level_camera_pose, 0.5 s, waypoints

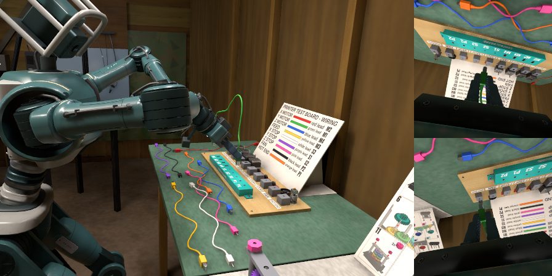R 96 285 910, 68 71 19, -27 1 96, 13. L 27 286 1104, 67 72 18, -26 0 97, 13. Base. Camera 467, 1 25 97, 100 -3 0
R524571478568571519473501596013 L507571526567572518474500597013 B500500500

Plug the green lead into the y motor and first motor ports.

R524571478568571518473501596000 L507571526567572518474500597000 B501550500
